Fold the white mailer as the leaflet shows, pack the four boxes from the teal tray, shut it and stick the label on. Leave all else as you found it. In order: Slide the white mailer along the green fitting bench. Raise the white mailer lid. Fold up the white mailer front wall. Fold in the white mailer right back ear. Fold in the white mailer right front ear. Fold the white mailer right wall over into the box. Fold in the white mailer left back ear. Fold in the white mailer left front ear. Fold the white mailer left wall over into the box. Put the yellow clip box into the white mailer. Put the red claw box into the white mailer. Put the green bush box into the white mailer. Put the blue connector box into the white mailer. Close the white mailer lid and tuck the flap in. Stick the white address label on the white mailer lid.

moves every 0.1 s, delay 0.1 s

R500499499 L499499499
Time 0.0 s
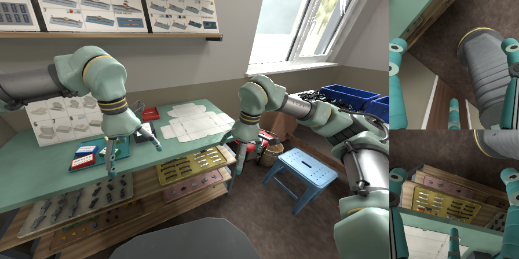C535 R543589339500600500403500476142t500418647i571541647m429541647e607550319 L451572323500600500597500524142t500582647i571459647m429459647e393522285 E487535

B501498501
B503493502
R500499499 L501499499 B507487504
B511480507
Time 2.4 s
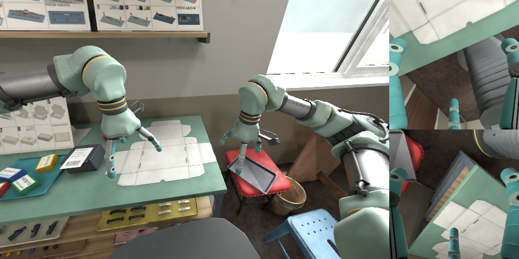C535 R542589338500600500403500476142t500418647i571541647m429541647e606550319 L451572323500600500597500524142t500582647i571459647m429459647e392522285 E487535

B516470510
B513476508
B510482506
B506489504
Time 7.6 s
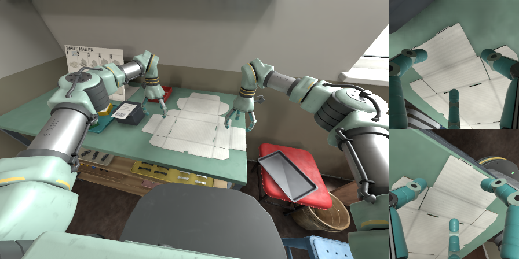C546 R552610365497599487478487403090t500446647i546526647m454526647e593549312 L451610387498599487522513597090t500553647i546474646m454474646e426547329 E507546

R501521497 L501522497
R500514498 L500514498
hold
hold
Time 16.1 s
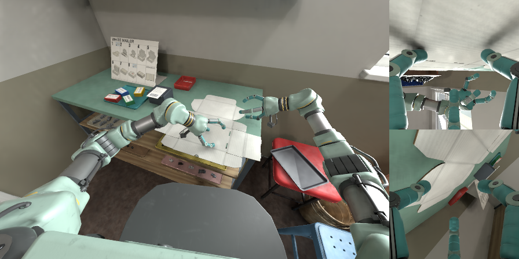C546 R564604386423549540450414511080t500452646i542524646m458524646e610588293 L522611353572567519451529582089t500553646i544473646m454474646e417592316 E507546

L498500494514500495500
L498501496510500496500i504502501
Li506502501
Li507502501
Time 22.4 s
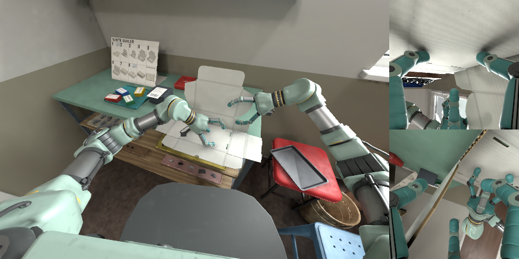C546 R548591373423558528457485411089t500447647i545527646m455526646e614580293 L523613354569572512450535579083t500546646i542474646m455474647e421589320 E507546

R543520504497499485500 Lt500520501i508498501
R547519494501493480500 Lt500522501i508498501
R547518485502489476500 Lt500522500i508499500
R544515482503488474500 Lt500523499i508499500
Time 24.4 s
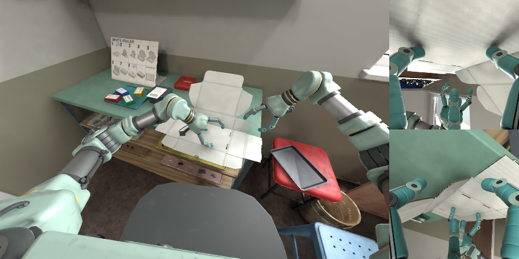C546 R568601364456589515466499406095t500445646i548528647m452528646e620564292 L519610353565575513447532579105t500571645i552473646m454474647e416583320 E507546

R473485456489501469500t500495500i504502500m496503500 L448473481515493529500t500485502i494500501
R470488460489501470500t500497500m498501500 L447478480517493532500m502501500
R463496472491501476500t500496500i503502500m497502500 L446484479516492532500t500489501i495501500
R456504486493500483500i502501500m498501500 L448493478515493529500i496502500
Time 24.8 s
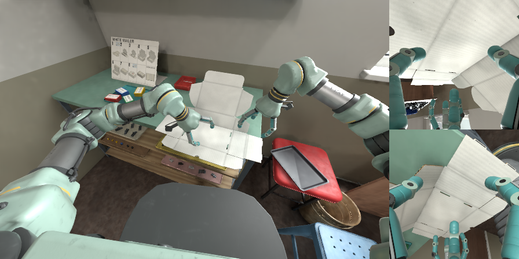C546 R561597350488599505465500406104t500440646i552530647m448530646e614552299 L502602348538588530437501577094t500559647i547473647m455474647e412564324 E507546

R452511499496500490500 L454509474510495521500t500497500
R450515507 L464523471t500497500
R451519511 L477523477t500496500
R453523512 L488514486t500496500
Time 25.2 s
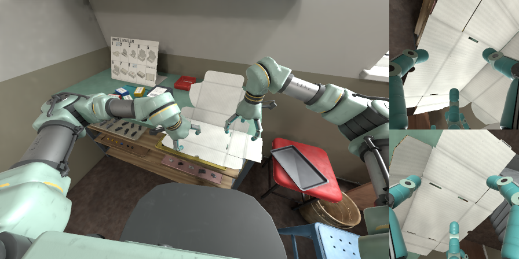C546 R546600349500600500465500407108t500438646i553531647m447531646e600552309 L488606340517590541435479573088t500554647i544475647m456475647e408559323 E507546

R459531511 Lt500493500i490506499m510506499
R468537509 Lt500498500i499500500m501500500
R480535506 Li501499500m499499500
R490528503
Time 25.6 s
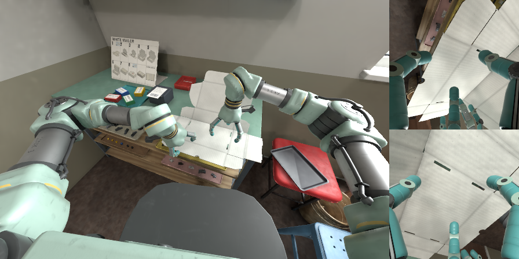C546 R533611353501600500465500406108t500438646i553531647m447531646e590559313 L486608338516590541435479573078t500549647i540477647m460477647e408560322 E507546

R496522500
R499518499
R500513498
hold
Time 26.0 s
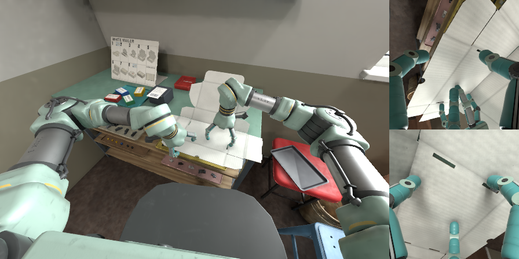C546 R531617354500600500465500406108t500438646i554531646m447531646e589562314 L486608338516590541435479573084t500550647i543475647m457475647e408560322 E507546

R501512499500500500500
Rm498500501
Ri499501501
Ri499501502
hold
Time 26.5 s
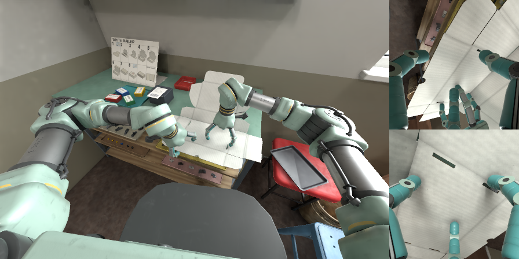C546 R532617355500600500465499407108t500438646i554531646m447531646e589562314 L486608338516590541435479573084t500550647i543475647m457475647e408560323 E507546

Rt500500501m497500502
L500499501
hold
hold
hold
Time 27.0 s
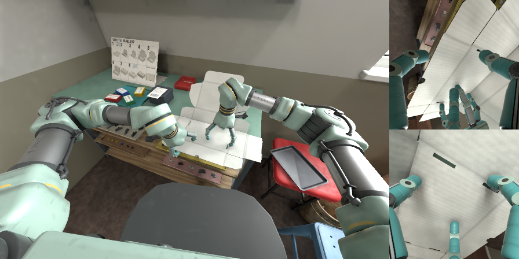C546 R532617355499600500465499406107t500438647i554531646m448531647e589562314 L486608339516590541435479573084t500550647i543475647m457475647e407560323 E507546

Rm496500500 L501515501
Ri499501501 L503528505e502518498
Rm495500500e499512499 L507529516e505518499
L511517527e509511502
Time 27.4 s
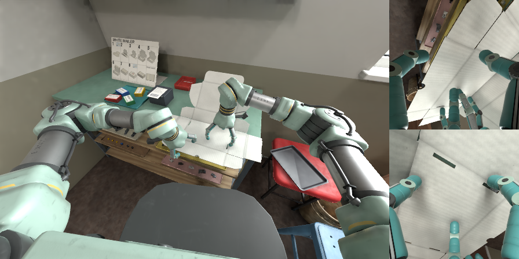C546 R532617355499600500465499406108t500438647i554531646m448531647e589562314 L487615340516590541435479573084t500550647i543475647m457475647e408564323 E507546

Rm495499500 L511500528500500501500e510500505
Rt500499499 L509486522498500501500e510490506
Rm494499500 L507477517496500502500
L506473515493500503500t500504500i499501500m496498500
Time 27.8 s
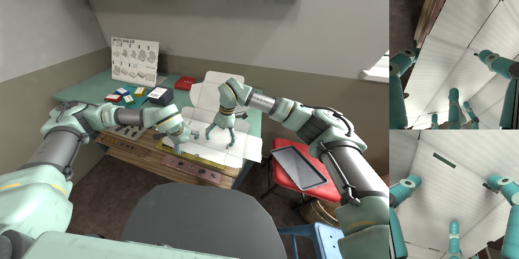C546 R532617355500600499465499406108t500438646i554531646m447530647e589563314 L489613348514591539435479573088t500550647i549472646m457475647e411562324 E507546

Ri499500502 L508475518490500504500i497501500
Rm495502500 L510477520488500504500t500505500i497500500m495497500
Rt500501501 L511482523486500505500t500506500i498499501m494497500
Rm494503500 L512485525485500505500i497500501
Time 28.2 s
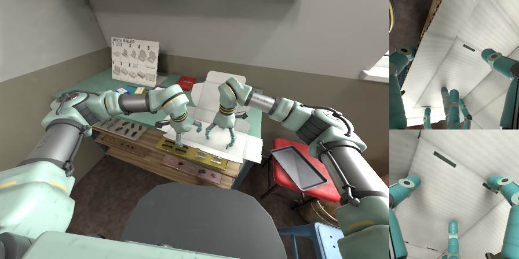C546 R532617355500600499464499407108t500437646i554531647m447529647e589563314 L491607354510596527436485576100t500556647i554470646m452472647e417556327 E507546

Rm494504500 L512490526486500505500t500509500i500497501m492495500
L512493526487500505500t500505500i496500501m496498500
Rm494505500 L511497526488500505500t500511500i502496501m491494500
Ri499499501 L511500524489500504500t500503500i495500502m497498500
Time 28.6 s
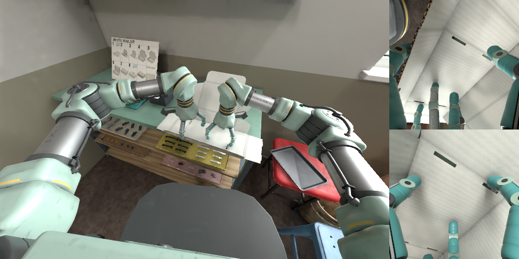C546 R532617355500600499464499407107t500438647i554532647m447529647e589563314 L495605361505599512437494577116t500564647i561465646m445468647e426552330 E507546

Rm494505500 L507509516491499504500t500508500i499498502m493496500
L503519506493499503500t500503500i494501502m497499500
Rm494506500 L500528498495500502500t500506499i496500502m495497499
L498532494496500502500t500503500
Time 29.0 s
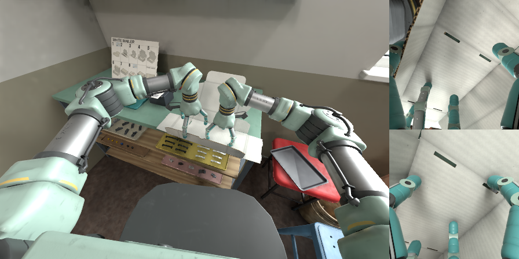C546 R531617355500600499464499407108t500438647i554532647m446529647e588563314 L496610364501600502437499577129t500571647i565461645m439465647e433553331 E507546

Rt500500499i499499500 L498530496i494503503
Rm494506499 L499525498
Ri499498500 L500517499i494504503
R500512497i499498501m495506500 L500511500i494505503
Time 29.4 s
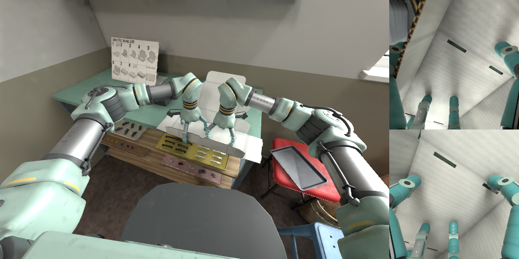C546 R532617355499600499464499407109t500438646i553531646m445531646e589563314 L495617363500600500437500577132t500573647i565461646m437463646e433557331 E507546

Rm496506500 Li494505503
Rt500501501m498505500 Li493505502
Lt500499500m500500501
Rm499504500
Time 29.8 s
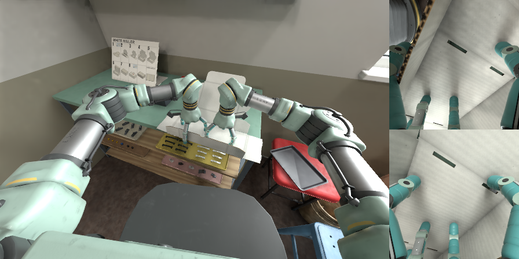C546 R532617355500600500464499407111t500437646i554531646m443533646e589563315 L495617364500600500437500577129t500573647i562464647m437463646e433557332 E507546

R501501497501500500500i499499502 Li496503501
R503482495501501500500m500503500 Li497503501
R514471490 Lm499501500
R531468485501497500500i500501500m502498500 Li498502501
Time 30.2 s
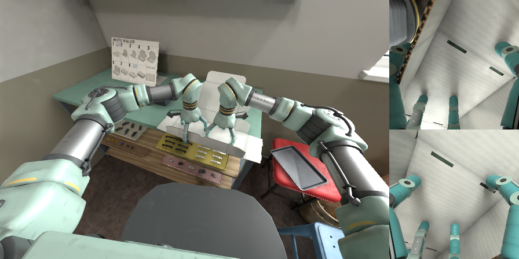C546 R533614353500600500463500407111t500438647i553530648m443535646e590561314 L496617363501600500436500577128t500573646i561465647m438463647e433557331 E507546

R547477480500494500500m503496500 Li499502501
R556487477500491500500i501501499 Lm498501500
R560492477500490500500t500502500i499499500m503497501 Li499501500m498501500
R561493479500489500500t500511500i487493500m513492501 Li499501500
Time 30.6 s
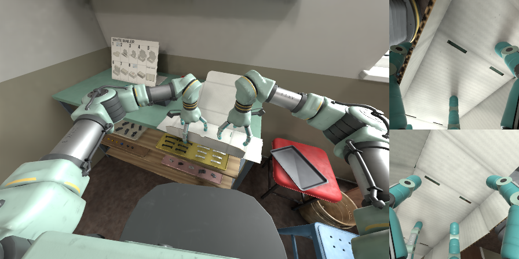C546 R549608347500600501471501404108t500438647i553531647m446532646e606556306 L495617363501600501437500577129t500573646i562464647m438463647e432557331 E507546

R560492490500487500500t500504500i497498500m504497500
R557491507499484500500t500502500i497499500m503498500 Li499501501
R549498524499483500500t500499499i500500499m501499499
R538512534499486500500 Lm498501500
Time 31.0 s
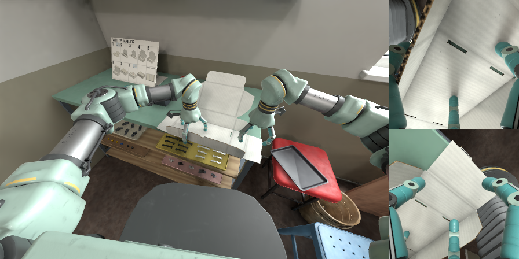C546 R567606347500600500487500401095t500443647i547528647m452528647e617552298 L495617363501600501437500577130t500573646i564464646m437463647e432557331 E507546

R517522536500491499500t500503500 Lt500498500m497501500
R491525533t500504501i494497500m506496500e475516520
R475516522501498499500t500513500i483490498m517490498
R474502505t500501500i501500500m499500500 Lt500498501m497502500
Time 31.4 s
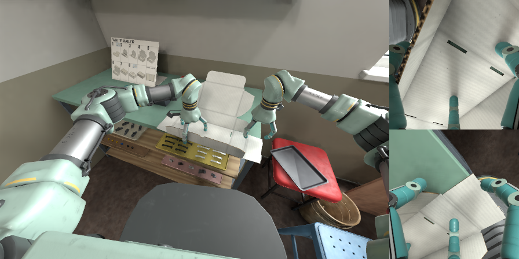C546 R569613358500600500495500400082t500449647i541524646m459523646e611555302 L495617363501600501437500577131t500573646i564463646m437463647e432557331 E507546

R480490491i505503500
R485483483t500494500
R485482483t500497500m496503500 Li497502502
R482482485t500498500 Li496502502
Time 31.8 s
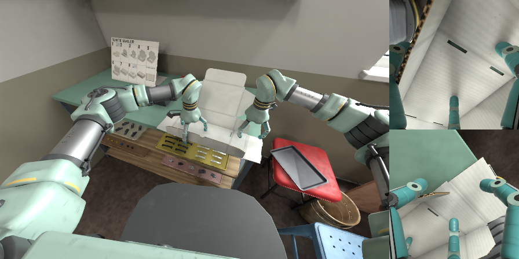C546 R563609354500600501495501400090t500446647i545526646m455526646e610554303 L495617363501600501437500577131t500574646i564463646m437464647e432557331 E507546

R479483488
R477483490 Lt500497501
R478484490t500501500 Li496502501
R481485489
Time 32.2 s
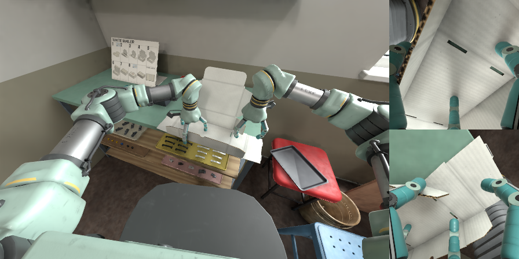C546 R556604351500600500495500400091t500445647i546527646m455526646e609551304 L495617363501600501437500578131t500574647i563463647m436464647e432557331 E507546

R484486487
R486486486t500502500 Lt500497501
R487487486
R487487486t500502500
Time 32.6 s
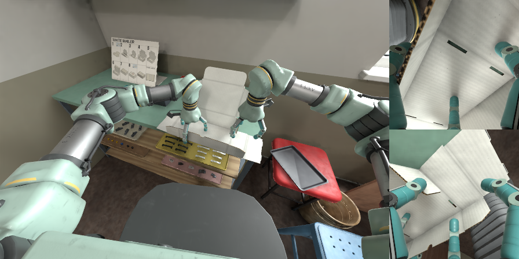C546 R552599346500600501495501400090t500446647i546527646m455526646e607549305 L495617363501600501437500578130t500573647i562464647m436464647e432557331 E507546

R492489479500508500500 Li498501501
R501491468500524500500
R509493457500539501500 Lm499502500
R514495451499548501500 Li498501500
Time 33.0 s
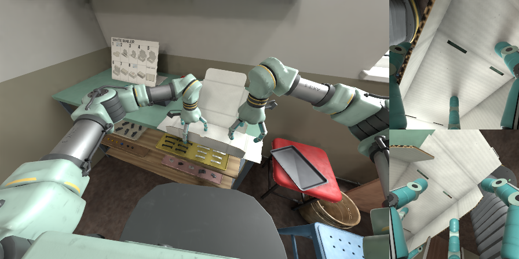C546 R551596337500600501475501403089t500448647i546527646m455526646e611550303 L495617363500600501437500578130t500573647i563463647m436463647e432557331 E507546

R516500449499546500500
R517507449499537500500t500499500e524524477 Li499502500
R515521456499524500500 Lt500497501
R511535469499513500500
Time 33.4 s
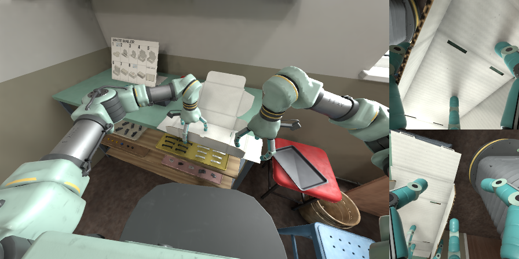C546 R556599322500600501436501423090t500447647i546527646m455526646e619557295 L495618363500600501437499578130t500573647i563464646m436463646e432558331 E507546

R509537489 Lt500496500
R509526510 Li498501501
R510513526
R509504535 Li498501502m500502501
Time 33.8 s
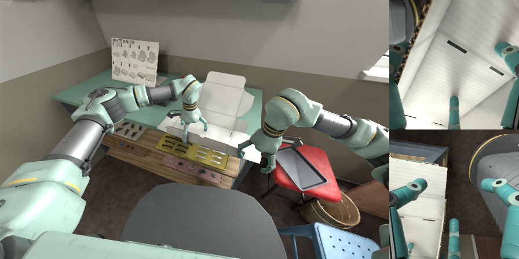C546 R559608322500600500432500427090t500447647i546527646m455526646e621563292 L495618363501600501437500578130t500573646i564464646m436463646e432558331 E507546

R504500538 Li498501502
R497499538
R487499535m498499500 Lt500497501
R477499530 Li498501501
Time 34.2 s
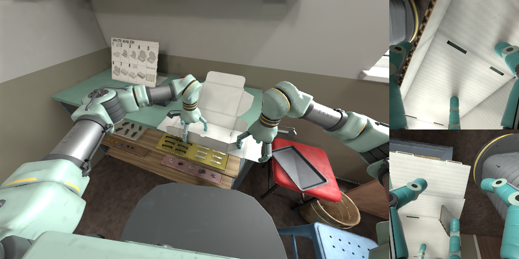C546 R559609333500600500432499426090t500447647i546527646m456528646e617562296 L495618364501600501437500577130t500573646i563463647m436464647e432558331 E507546

R469499522 Lm501502501
R463499512m497498500
R467499504 Lt500497502i498501500m502501501
R478499500
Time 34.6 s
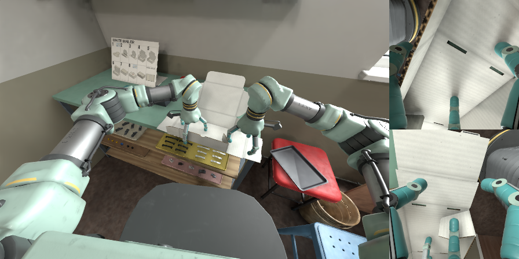C546 R549609339500600500432500426089t500447647i546527646m454525646e608562304 L495618363501600501437499577130t500573646i563463647m436464647e432558331 E507546

R489499499m498501501
Rm498502501 Lt500497501
hold
Rm499502500 Lm503501500
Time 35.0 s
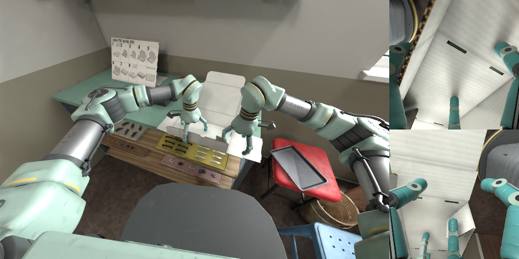C546 R546609339500600500432500427090t500447647i546527646m453525647e606562305 L495618364501600502437499577130t500572647i563464647m436463647e432558331 E507546

Rm500502499 Lt500498500
Rm500503499 Li499501500
hold
hold
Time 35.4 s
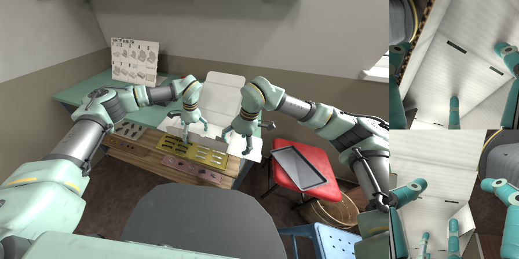C546 R546609339500600500432500427091t500447647i546527646m454526647e606562305 L495618363500600502437499577130t500572647i563464646m436463646e432558331 E507546

R500499499m500502500 Lm504502502
hold
Lt500498500i498501501
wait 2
Lm505502502
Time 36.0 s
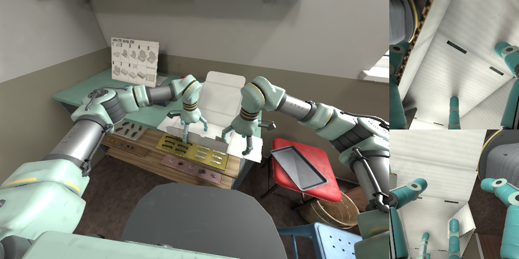C546 R547609338500600500432500427091t500447647i546527646m453527647e607562305 L495618363501600502436499577131t500573646i564463646m436463646e432558331 E507546

R501496499m501501500 Lt500498501
R505480499501499499500 Li497502502
R512465497502496498500m501500500
R523465487504486494500 Lm505502501
R534477475506475489500
